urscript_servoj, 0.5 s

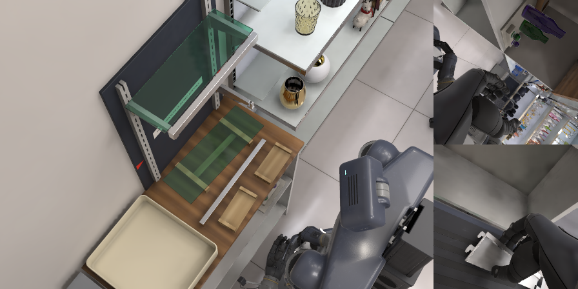R joints -13 -24 -27 52 76 31 -41, 179 -78 278, 7 13 -99, 99 -11 6, 38, tips 15 11 125, 22 65 127, 4 63 127, -14 60 123, -28 85 109. L joints -2 -28 16 83 99 -95 40, 228 62 624, 2 -79 61, -37 56 74, 48, tips 15 -15 124, 21 -79 125, 4 -78 125, -12 -79 122, -28 -81 109. Torso joints 364. Base. Camera 29 594 2528, 30 -34 -89, -81 -58 -5
servoj([-0.2204, -0.4249, -0.4783, 0.9139, 1.3275, 0.5489, -0.7235]) # right
rq_move(155) # right
set_thumb([0.015, 0.011, 0.125]) # right
set_index([0.022, 0.065, 0.127]) # right
set_middle([0.004, 0.063, 0.127]) # right
set_ring([-0.014, 0.060, 0.123]) # right
set_little([-0.028, 0.085, 0.109]) # right
servoj([-0.0357, -0.4963, 0.2842, 1.4483, 1.7305, -1.6505, 0.6939]) # left
rq_move(127) # left
set_thumb([0.015, -0.015, 0.124]) # left
set_index([0.021, -0.079, 0.125]) # left
set_middle([0.004, -0.078, 0.125]) # left
set_ring([-0.012, -0.079, 0.122]) # left
set_little([-0.028, -0.081, 0.109]) # left
set_torso([0.364])
set_base([0.000, 0.000, 0.0000])

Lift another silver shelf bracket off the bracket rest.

servoj([-0.2105, -0.4567, -0.4591, 0.9695, 1.3345, 0.5316, -0.7693]) # right
rq_move(196) # right
set_thumb([0.015, 0.023, 0.125]) # right
set_index([0.022, 0.059, 0.126]) # right
set_middle([0.004, 0.057, 0.125]) # right
set_ring([-0.014, 0.056, 0.122]) # right
servoj([-0.0359, -0.4956, 0.2843, 1.4466, 1.7303, -1.6507, 0.6927]) # left
set_thumb([0.015, -0.015, 0.125]) # left
set_index([0.022, -0.078, 0.125]) # left
set_ring([-0.012, -0.078, 0.122]) # left
set_base([0.000, 0.000, -0.0001])
